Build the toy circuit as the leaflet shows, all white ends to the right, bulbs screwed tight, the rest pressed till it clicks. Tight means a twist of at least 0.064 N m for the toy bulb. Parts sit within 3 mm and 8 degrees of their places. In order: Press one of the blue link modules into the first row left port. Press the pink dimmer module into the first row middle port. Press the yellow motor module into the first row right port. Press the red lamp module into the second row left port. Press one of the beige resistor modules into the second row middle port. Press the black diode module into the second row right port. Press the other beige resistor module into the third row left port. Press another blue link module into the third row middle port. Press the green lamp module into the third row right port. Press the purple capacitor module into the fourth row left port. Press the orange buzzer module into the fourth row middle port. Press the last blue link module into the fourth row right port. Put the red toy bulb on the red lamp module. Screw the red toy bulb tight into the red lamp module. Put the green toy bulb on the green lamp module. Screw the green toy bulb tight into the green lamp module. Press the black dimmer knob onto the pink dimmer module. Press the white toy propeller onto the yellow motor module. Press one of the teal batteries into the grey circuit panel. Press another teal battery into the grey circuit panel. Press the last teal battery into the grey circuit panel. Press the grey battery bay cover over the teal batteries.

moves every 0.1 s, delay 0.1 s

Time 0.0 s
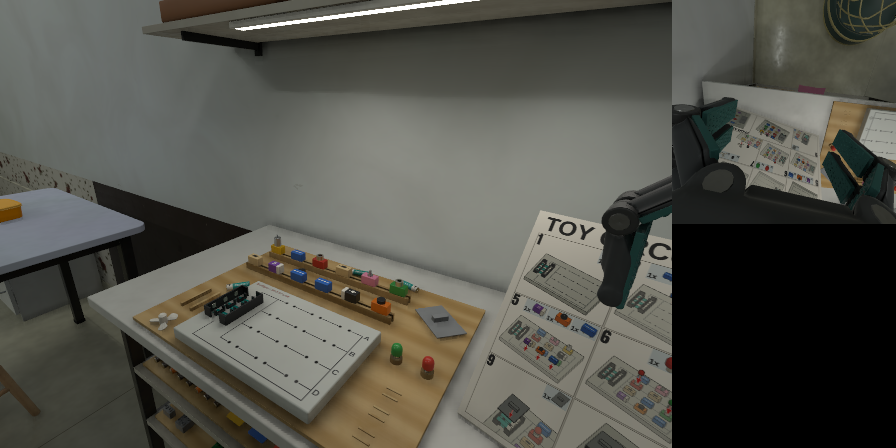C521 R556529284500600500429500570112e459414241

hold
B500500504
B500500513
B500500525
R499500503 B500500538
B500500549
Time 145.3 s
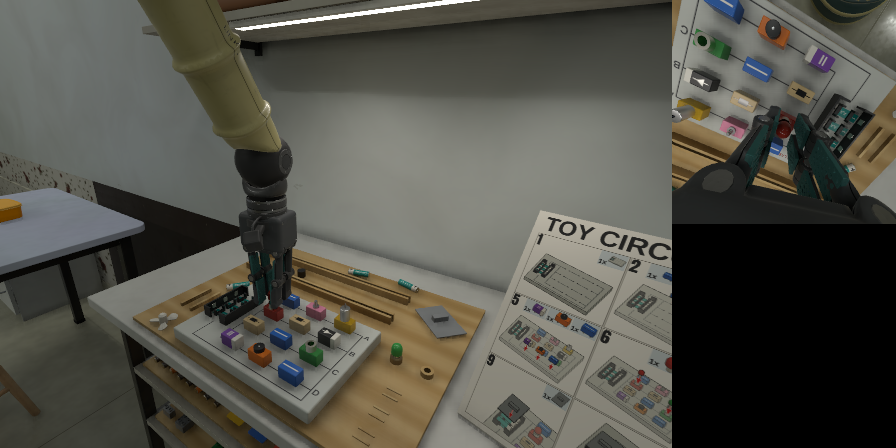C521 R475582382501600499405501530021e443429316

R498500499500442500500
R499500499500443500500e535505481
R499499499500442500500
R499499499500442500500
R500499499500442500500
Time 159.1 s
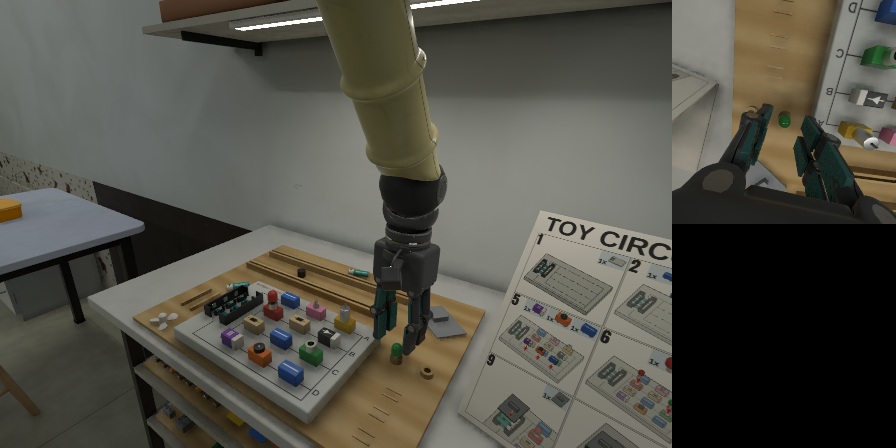C521 R527587361500600499426501567040e480438298

R500499499
hold
R499500499500500500488
R499505500
R500510501
R500513501
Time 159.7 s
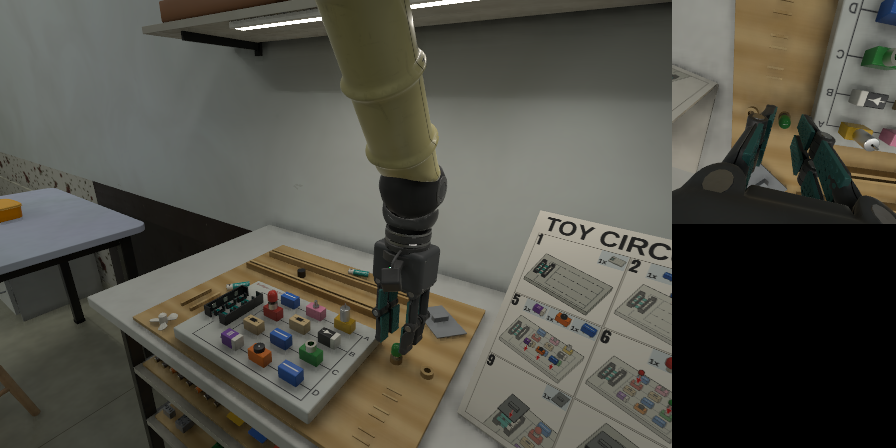C521 R527587361500600499426501567028e480439299

R500512500
R500509499
R499505500500500499484
hold
hold
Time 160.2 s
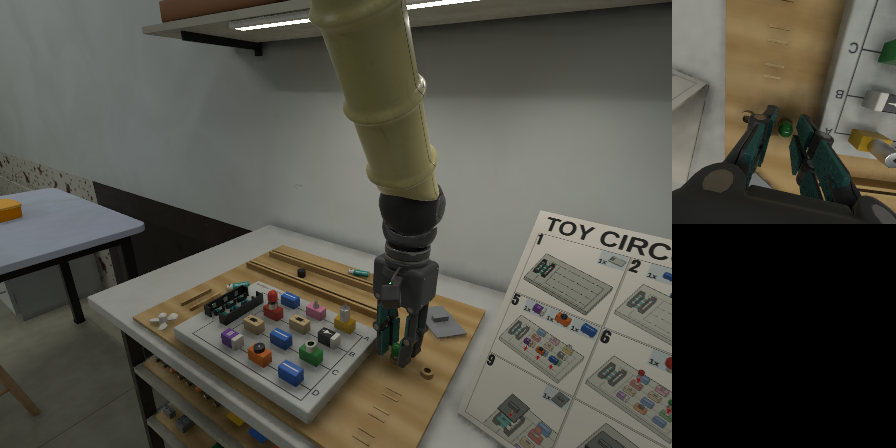C521 R528593361500600498426501567027e481442301

hold
hold
hold
hold
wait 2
R500497500
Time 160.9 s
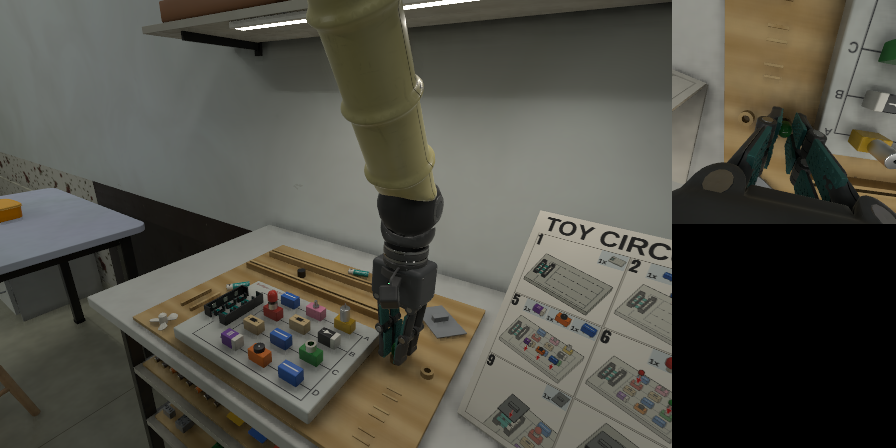C521 R527593361501600498426501567016e481442301

R500494500
R499491500
R498489499500498500500
R493488499500488500500
R486488498500477500500e505490481
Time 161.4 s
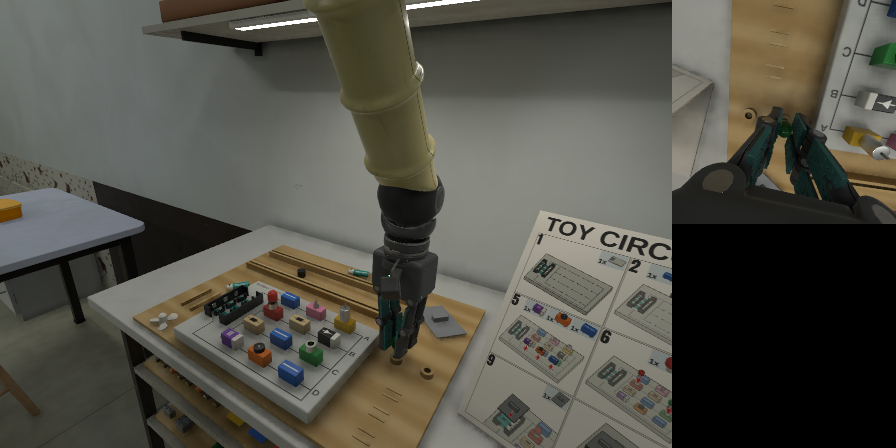C521 R527589361501600499423501564016e480440300

R478486496500465500500e507488475
R472485495500455500500
R469486495500452500500
R469487496500451501500
R470488496499451501500
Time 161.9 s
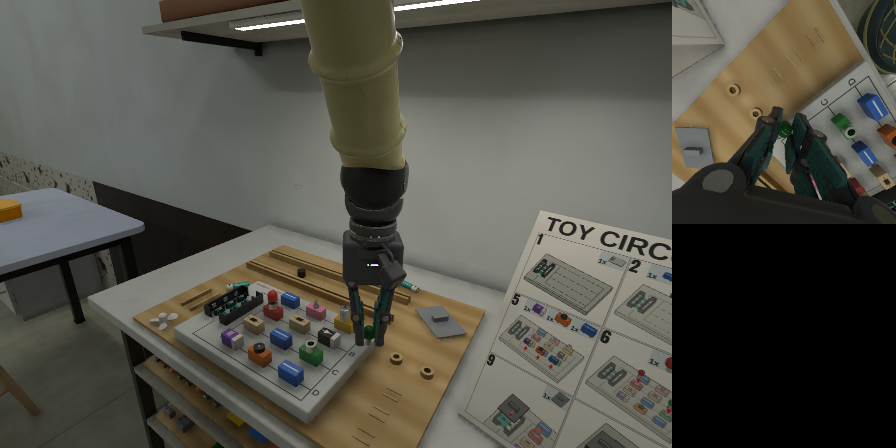C521 R514582359501600499400501493016e484433287

R471490495499452500500
R470491495500451500500
R471492495500453501500e517504474
R476495495500461501500e516506479
R482499497500469500500e512507486
